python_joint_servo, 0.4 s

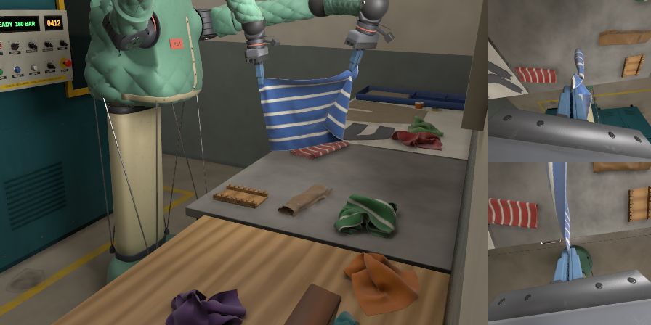R joints 129 25 -124 135 95 -56 92, 530 -14 1126, 16 3 -99, 14 -99 -1, 2. L joints 103 18 -99 73 113 -101 33, 865 13 1201, -27 8 -96, -37 -93 3, 2. Torso joints 756. Base. Camera 1350 -1549 1393, -47 82 -32, 86 51 2
right.servo_j([2.249, 0.437, -2.169, 2.354, 1.662, -0.970, 1.611])
right.gripper.move(0.002)
left.servo_j([1.792, 0.322, -1.732, 1.282, 1.967, -1.763, 0.577])
left.gripper.move(0.002)
torso.move(0.756)
base.move(0.000, 0.000, 0.000)

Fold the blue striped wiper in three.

right.servo_j([2.262, 0.509, -2.181, 2.360, 1.775, -1.011, 1.544])
right.gripper.move(0.000)
left.servo_j([1.733, 0.245, -1.745, 1.155, 2.072, -1.770, 0.816])
left.gripper.move(0.000)
